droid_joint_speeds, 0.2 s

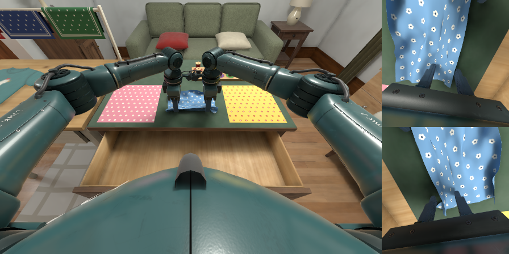R joints 79 13 -85 60 79 -87 -42, 569 -76 807, -1 0 -100, 100 -2 -1, 43. L joints 81 12 -88 59 82 -86 -43, 568 65 807, -1 0 -100, -100 1 1, 46. Torso joints 318. Base. Head 0 52. Camera 104 0 1239, 62 0 -79, 0 -100 0

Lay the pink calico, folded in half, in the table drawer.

[-0.01, 0.04, 0.02, 0.05, 0.01, 0.03, 0.01, 0.39, 0.01, 0.02, 0.00, 0.02, 0.00, -0.01, 0.00, 0.34, 0.000, 0.000, 0.000, 0.00, 0.00, 0.00]
